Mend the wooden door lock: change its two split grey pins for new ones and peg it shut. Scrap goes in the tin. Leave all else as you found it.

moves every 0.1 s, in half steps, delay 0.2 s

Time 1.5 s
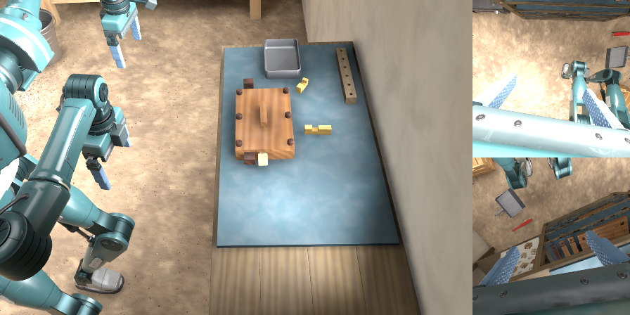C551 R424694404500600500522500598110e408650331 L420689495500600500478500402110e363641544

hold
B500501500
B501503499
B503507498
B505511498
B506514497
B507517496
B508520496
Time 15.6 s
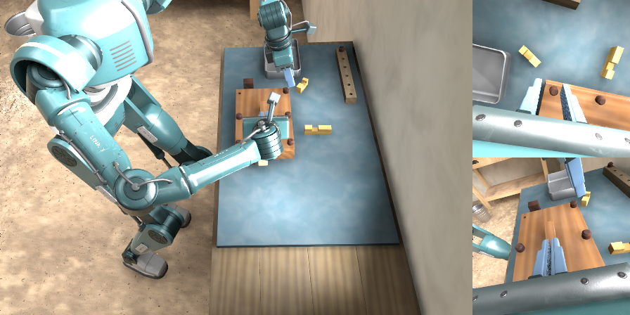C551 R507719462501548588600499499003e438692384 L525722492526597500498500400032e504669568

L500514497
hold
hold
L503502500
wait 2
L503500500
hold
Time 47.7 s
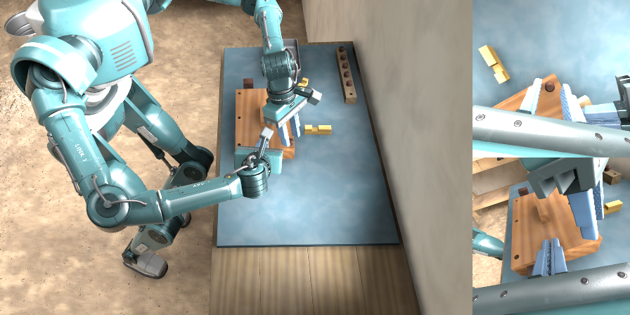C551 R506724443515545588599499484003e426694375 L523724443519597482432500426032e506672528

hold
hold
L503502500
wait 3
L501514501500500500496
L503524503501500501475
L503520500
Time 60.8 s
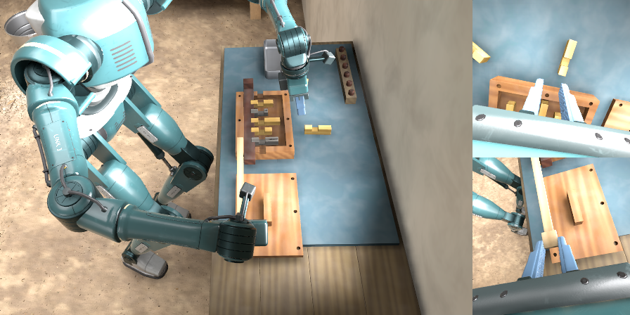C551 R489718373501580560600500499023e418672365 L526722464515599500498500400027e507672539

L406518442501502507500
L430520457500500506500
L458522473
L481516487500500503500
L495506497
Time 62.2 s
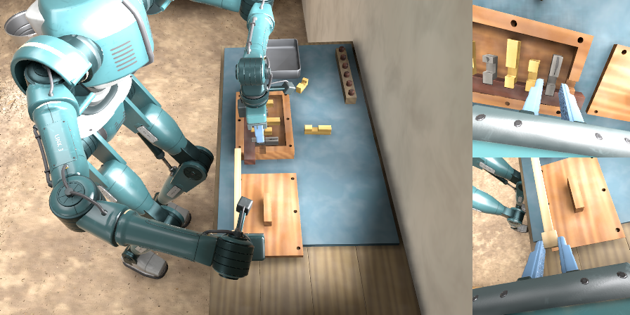C551 R488720370500580559600501499023e418673365 L504727451509600500497500400027e505677526

L501512499
L500524497
L499528499
L500524500500500500480
L500514500
L500506500
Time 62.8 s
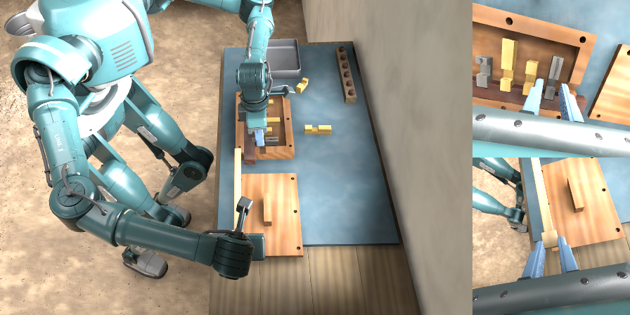C551 R488720370500580559600501499023e418673365 L504733451509600500497500400021e504679526

L500502500
L500500500
L500488500
L500472500
L502462506
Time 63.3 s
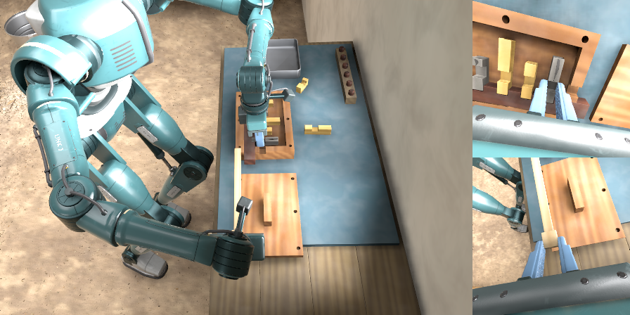C551 R488720370500580559600501499023e418673365 L503732450509600500497500400015e504679526

L503462516
L510466545
L517472576e515480575
L523478602
L526484614
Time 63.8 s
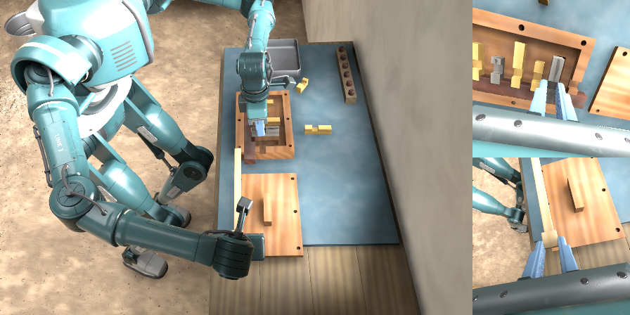C551 R488720370500580559600501499023e418673365 L505724457509600499497500400015e507675535

L527490618
L527492621
L527494621
L527498621
L528500619e455486612
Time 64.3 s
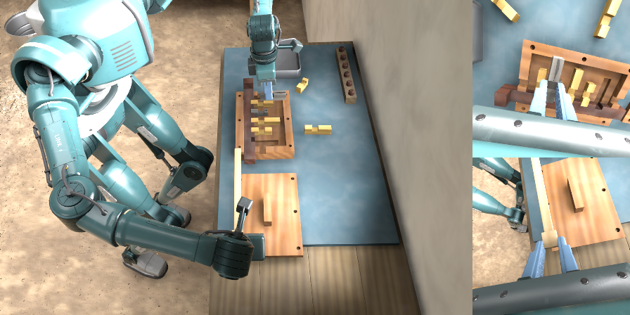C551 R488720370500580559600501499023e418673365 L512720488509600499497499400015e504673567

L527504618e448482602
L524508612
L523514605
L517518576
L511520546
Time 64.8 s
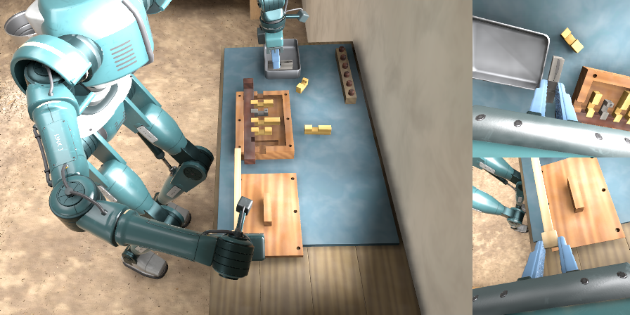C551 R488720370500580559600501499023e418673365 L519721520509600500498500400015e489670594

L506512522
hold
hold
hold
L500500500
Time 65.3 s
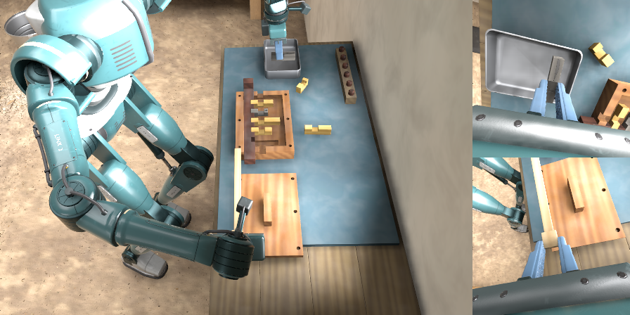C551 R488720370500580559600501499023e418673365 L521724529509600500497500400015e486670598

L500504500
L500516500
L499530501
L499538501
L500538503
L500532500
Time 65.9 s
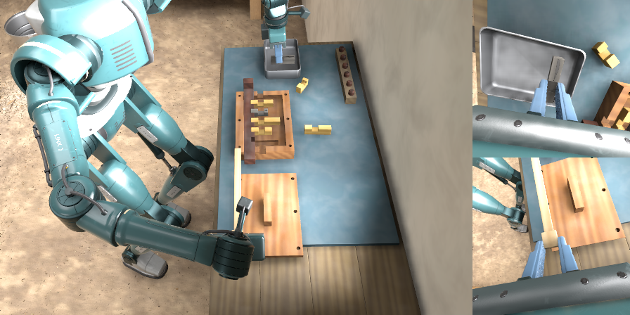C551 R488720370500580559600501499023e418673365 L521731529508600500497500400015e485671598

L500524500
L500514500
hold
hold
L500500500
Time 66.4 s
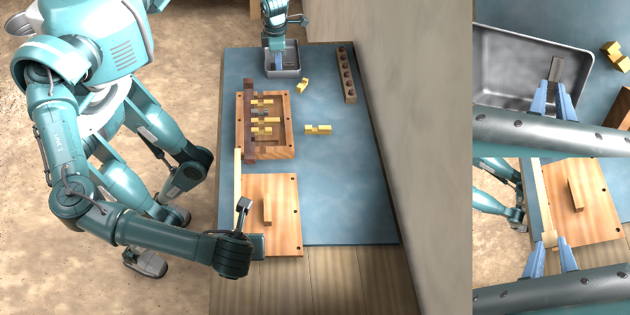C551 R488720370500580559600501499023e418673365 L521735529509600500497500400015e485673598

R500500500
hold
hold
L500500500500500500511
hold
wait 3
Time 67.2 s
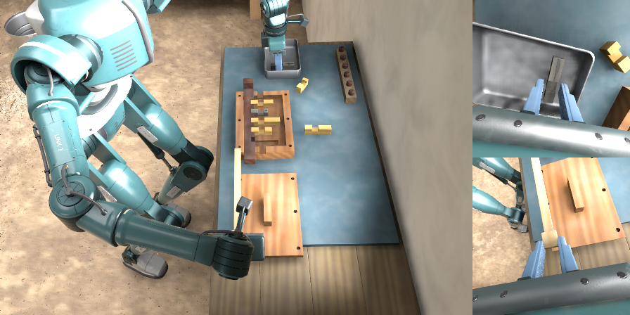C551 R488720370500580559600501499023e418673365 L521735529509600500497500400026e485673598

L500486500
L499468499
L490460474
L481460442
L470466409
L464474387
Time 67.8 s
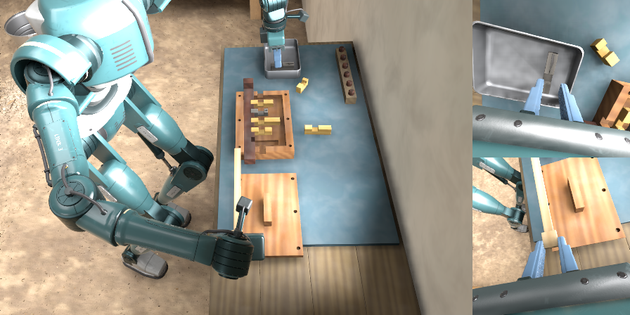C551 R488720370500581559600501499023e418673365 L519727523509600500497500400026e488672594

L461486380e560510402
L460494376499500499500
L461502380
L462508384
L472516410
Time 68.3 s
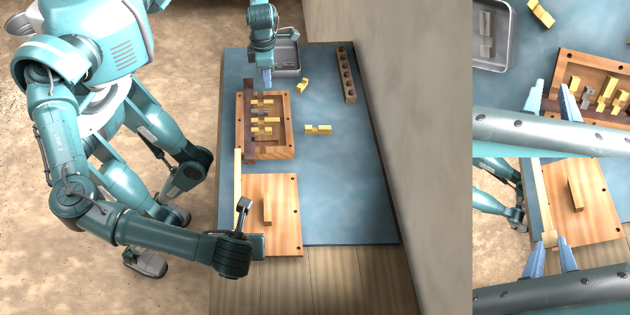C551 R488720370500581559600501499023e418673365 L509724492509600500498500400026e503676567

L481522442
L492516473
L498506491
hold
hold
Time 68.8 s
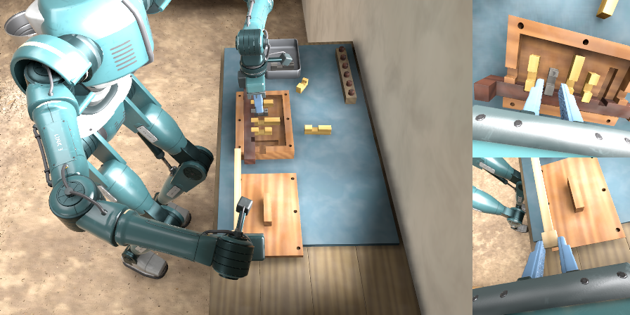C551 R488720370500580559600501499023e418673365 L504727477509600499498500400026e506679553

L499512501
L499526501
L500530503
L501524501500500500481
L500514500
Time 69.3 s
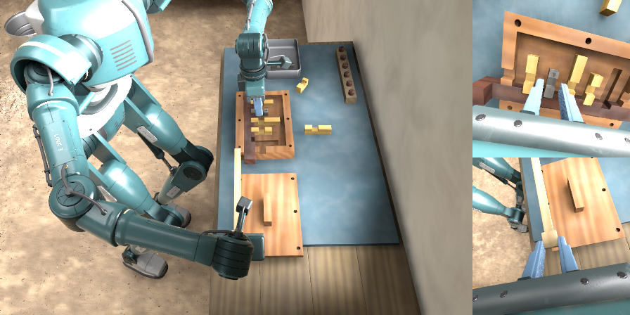C551 R488720370500580559600501499023e418673365 L504732478509600499497499400026e505681553

hold
L500502500
L500500500
L500488500e504486499
L500474500
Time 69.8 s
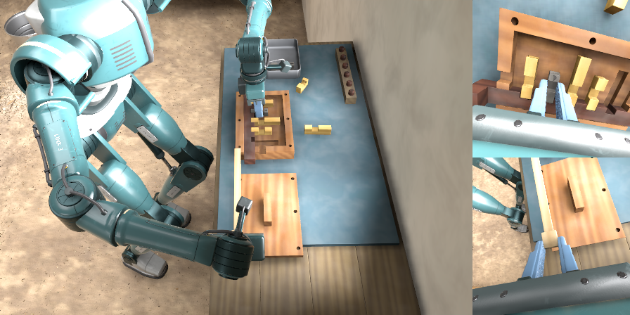C551 R488720370500580559600501499023e418673365 L504733478509600499497499400015e505682553

L501462504
L505460514
L514464543
L524472572
L531478595
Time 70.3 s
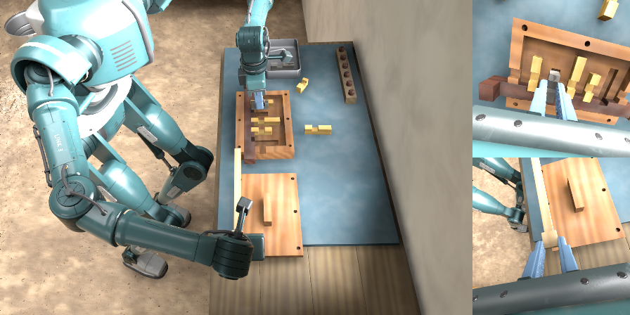C551 R488720370500580559600501499023e418673365 L505724482510600499498499400015e505677557

L534484608
L536490613
L537494614e450476600
L537498614
L537502614
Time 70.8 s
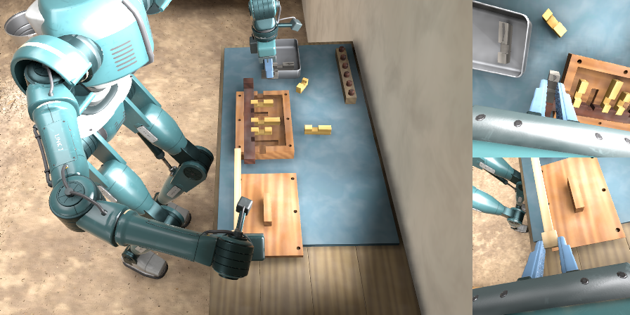C551 R488720370500580559600501499023e418673365 L515721511509600499497499400015e496672585

L534508608
L534512598
L523518571
L514520543
L507514520
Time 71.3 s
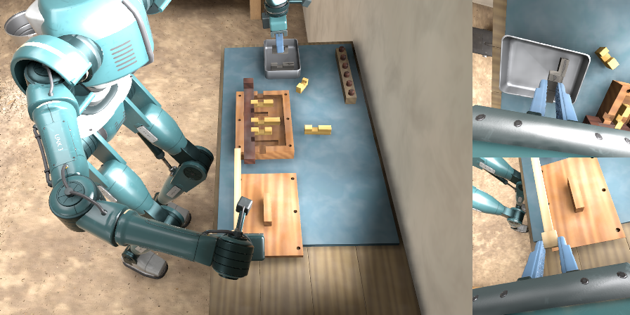C551 R488720370500580559600501499023e418673365 L523723537509600499497499400015e480669603

hold
hold
hold
hold
L500516500
L500530500
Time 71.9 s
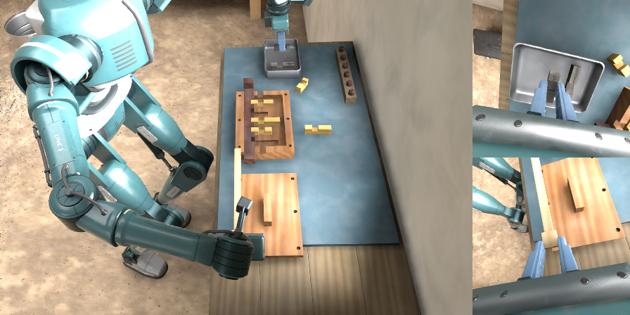C551 R488720370500580559600501499023e418673365 L524725540509600500497500400015e479669604

L501538499
L499538499501500501500
L499532499
L500524500
L501512501
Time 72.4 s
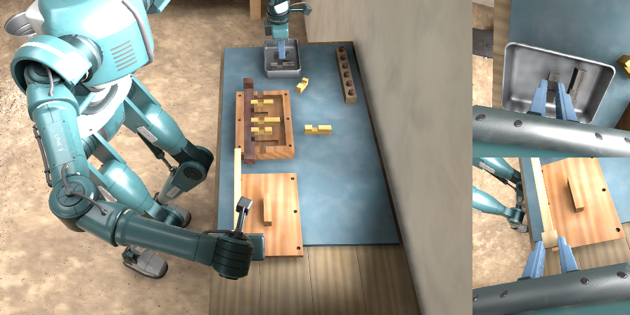C551 R488720370500580559600501499023e418673365 L524734540508600500497501400015e480671603

hold
hold
L500500500
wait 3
L500500500500500500511
hold
hold
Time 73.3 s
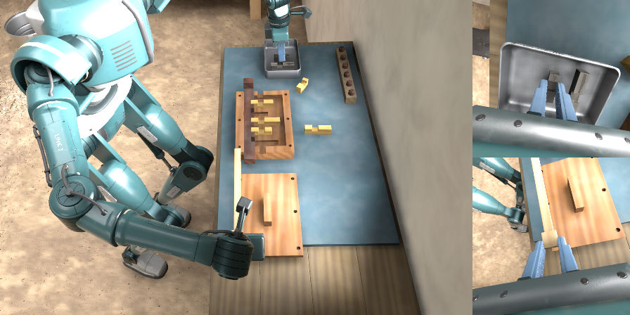C551 R488720370500580559600501499023e418673365 L524735540509600500497500400017e480671603

hold
hold
L500488500
L500470500500500500506
L502460496500496500500
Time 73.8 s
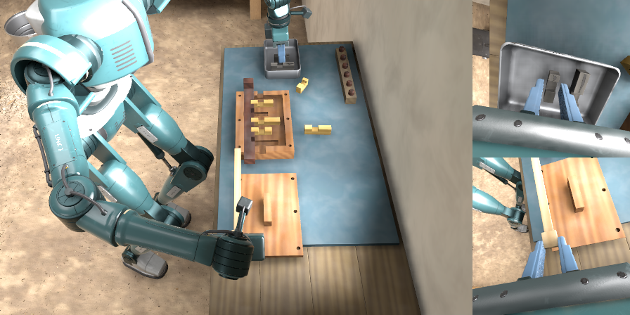C551 R488720370500580559600501499023e418673365 L524733540508600500497501400026e480671603

L504460489500490500500
L512470471500476497500
L520478453500460497500
L526486439502446496500
L530492431502438496500
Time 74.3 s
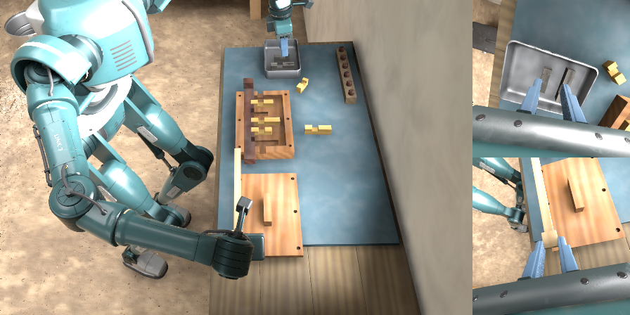C551 R488720370500581559600501499023e418673365 L527725532510599502520500402032e485671599

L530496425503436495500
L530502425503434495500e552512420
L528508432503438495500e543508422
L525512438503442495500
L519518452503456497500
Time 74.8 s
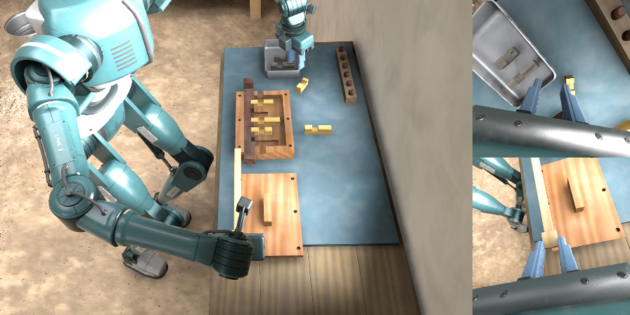C551 R488720370500581559600501499023e418673365 L535725513510599512571501430032e499675578

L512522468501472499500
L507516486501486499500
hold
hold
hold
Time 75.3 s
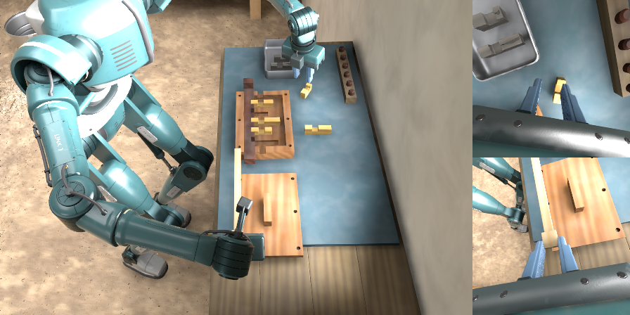C551 R488720370500580559600501499023e418673365 L538728507509598515583501445032e503678568

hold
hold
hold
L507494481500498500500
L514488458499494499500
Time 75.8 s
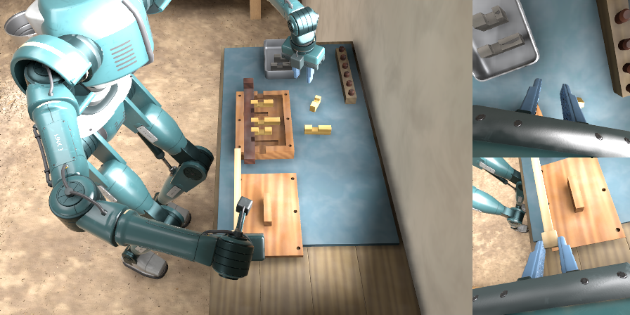C551 R488720370500580559600501499023e418673365 L538728507509598515583501445032e502678568

L524492431499490499500
L531500417500488500500
L527508428500490500500
L519512452499492499500
L510510478
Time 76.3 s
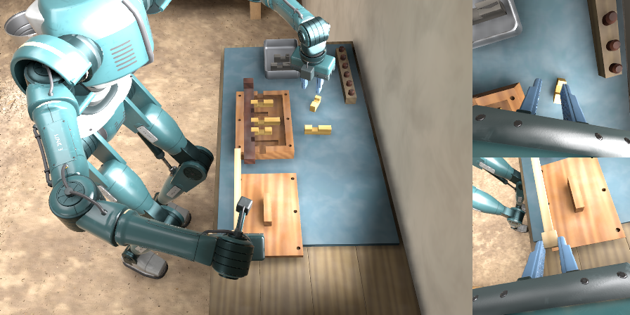C551 R488720370500580559600501499023e418673365 L544728489508598516588500452032e506678550

hold
L500502500500500500500
hold
L500502500
L501514501
L501526501
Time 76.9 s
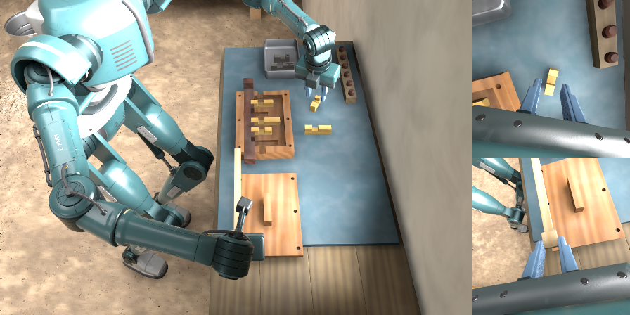C551 R488720370500580559600501499023e418673365 L545729488508598515589500453032e506678546

L501530501
L500526500500500500475
L499516499
L500506500
hold
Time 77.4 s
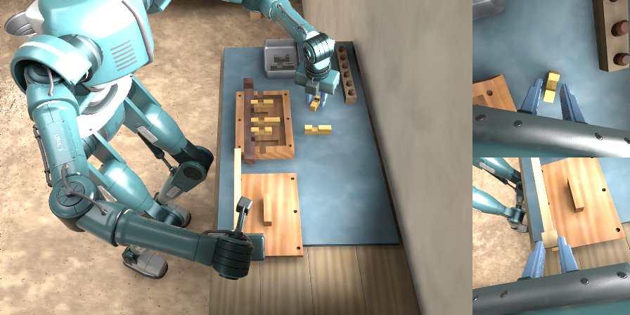C551 R488720370500580559600501499023e418673365 L545736488508598515588500453022e506681546

hold
L500500500
L500496500
L499482499500502500500e504484502
L492464497500506500500
L466450492500526500500
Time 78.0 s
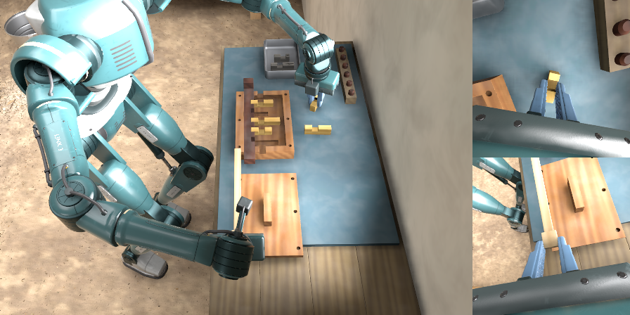C551 R488720370500580559600501499023e418673365 L545734488508598515588500453015e506680546

L440448486500548500500
L422458481500562500500
L414470478501568501500
L411482477501570501500
L411490477501572501500e501492510
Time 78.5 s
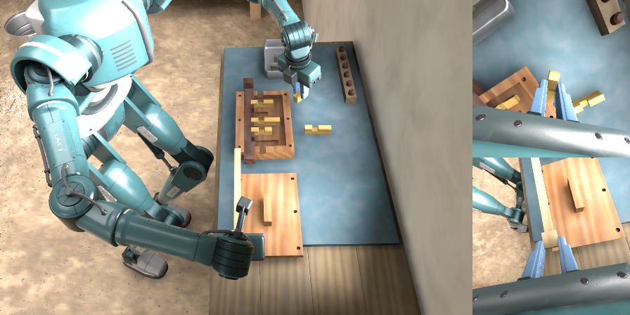C551 R488720370500580559600501499023e418673365 L529723484514598510559500420015e506676552

L411500477500570500500
L418508479500564500500
L437518483500548503500
L461522489500530503500
L482514495500514500500
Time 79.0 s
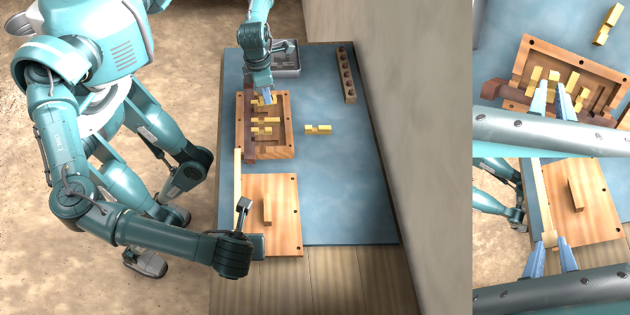C551 R488720370500580559600501499023e418673365 L507723478518598501504500400015e506677552

L493504498500504500500
L500500500
hold
L501502501
L501506501
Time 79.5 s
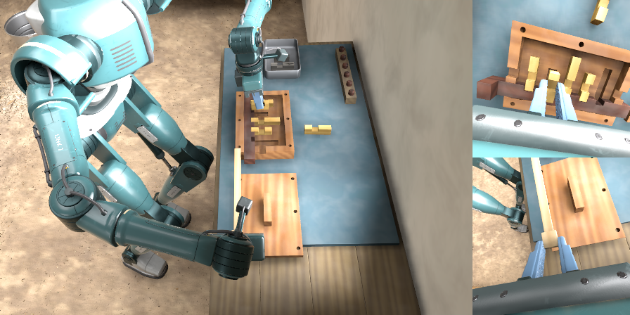C551 R488720370500580559600501499023e418673365 L504725477517598500498500400015e506678552

L501508501
L500510503
L500512503500502497500
L501512501
L500510500500500497500
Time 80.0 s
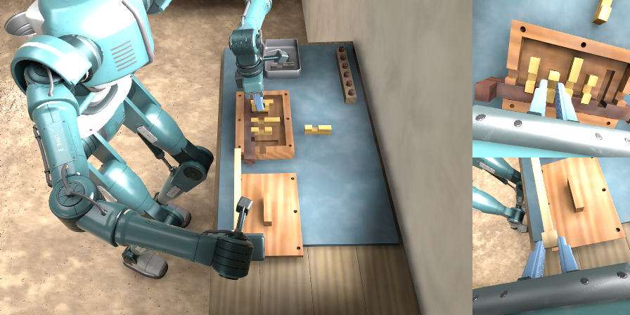C551 R488720370500580559600501499023e418673365 L504728478518598500497500400015e506679553

L497510500
L496512498500500497500
L496510498
L496510498
L497510500
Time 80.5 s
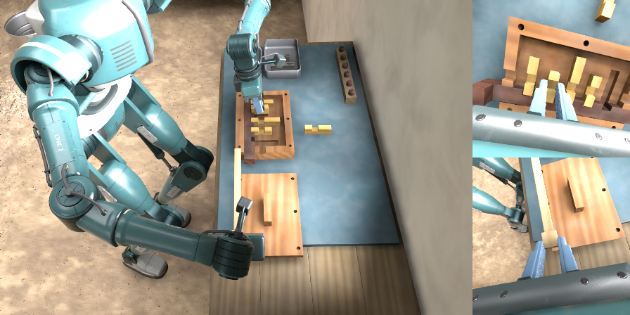C551 R488720370500580559600501499023e418673365 L504730478520598500497500400015e505680552

L500512500
L503512500500500503500
L503510500498500504500
L503508500498500504500
hold
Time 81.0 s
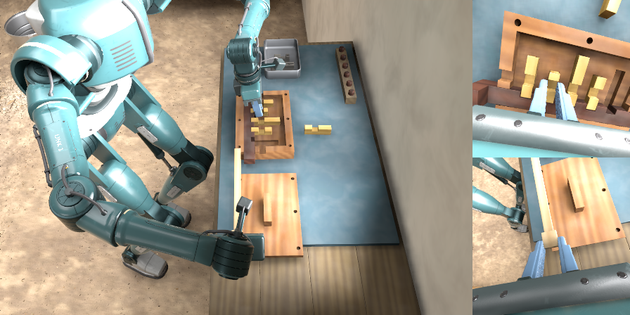C551 R488720370500580559600501499023e418673365 L504733478518598499497500400015e505682553

hold
L500500500
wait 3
L500500500500500500511
hold
hold
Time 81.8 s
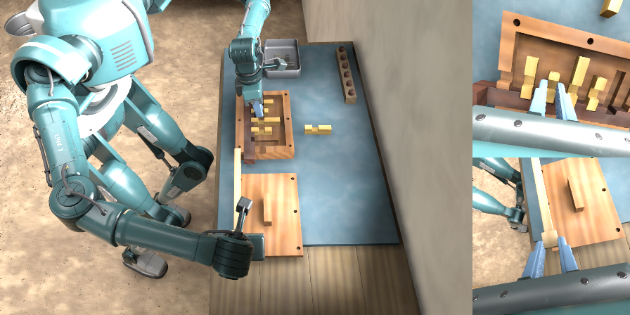C551 R488720370500580559600501499023e418673365 L504733478517598499497500400018e505682553

hold
L500500500500500500506
L500490500
L501474499
L520468490
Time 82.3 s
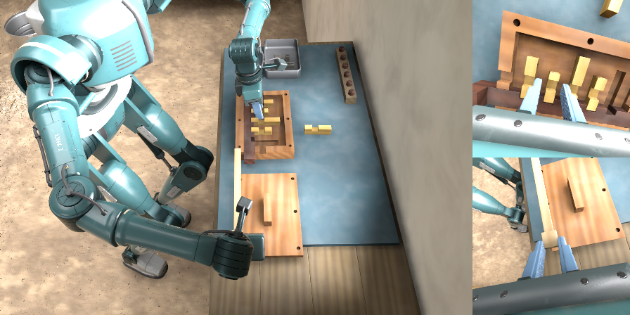C551 R488720370500580559600501499023e418673365 L504731478517598499497500400032e505682553

L545472479500502500500
L577480467501504501500
L603486454500506500500
L614496450
L612504452500504500500e503480436
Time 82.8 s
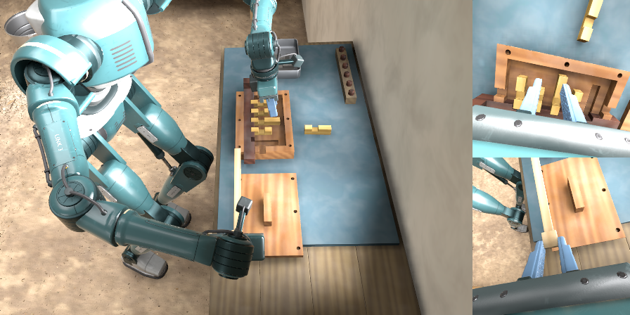C551 R488720370500581559600501499023e418673365 L523726469517599499494500400032e506678546

L590512460500504500500
L564518473499504499500
L533516486
hold
L501502499
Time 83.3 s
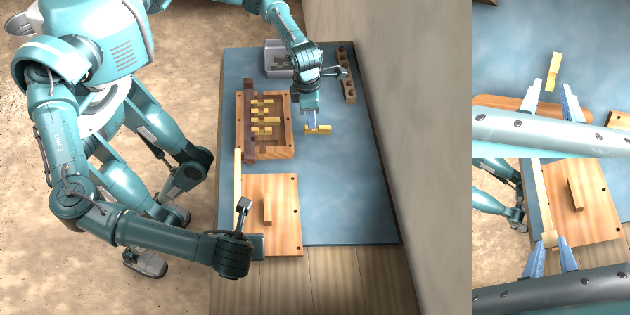C551 R488720370500580559600501499023e418673365 L541729462517599499492500400032e506675534

hold
hold
hold
L501514501
L500528503499500499500
L500532503
